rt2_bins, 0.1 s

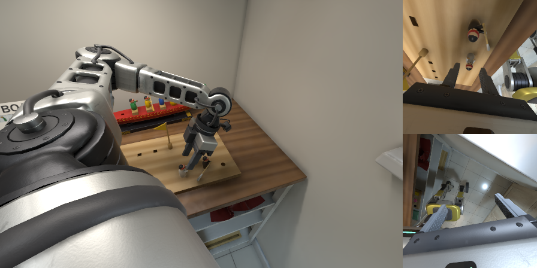R 280 -210 404, 0 0 -100, 30 -95 0, 110. L 257 339 94, -40 15 -90, -36 -93 0, 46. Base. Head 52 42. Camera 92 66 481, 46 59 -66, 78 -62 0

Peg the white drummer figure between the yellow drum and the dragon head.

0 128 128 128 128 128 128 0 128 128 127 128 128 128 149 128 128 128 128 128
